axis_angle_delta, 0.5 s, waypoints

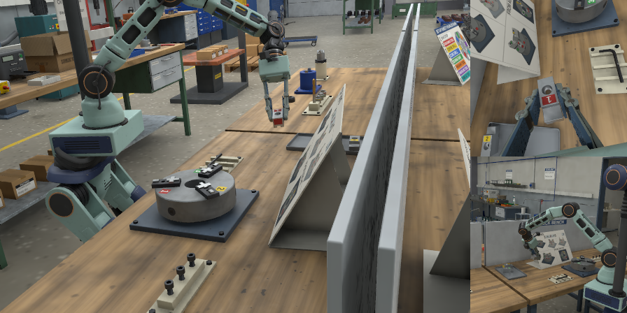R 605 -1 151, 7 -59 -81, -100 0 -8, 32. Base. Camera 702 -1385 540, -16 92 -35, 99 14 -7

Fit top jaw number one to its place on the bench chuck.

position: -10.0 -14.4 1.7; rotation: 0.22 0.10 -0.97 33.1; gripper: 0.0
base: 0.0 0.0 0.0
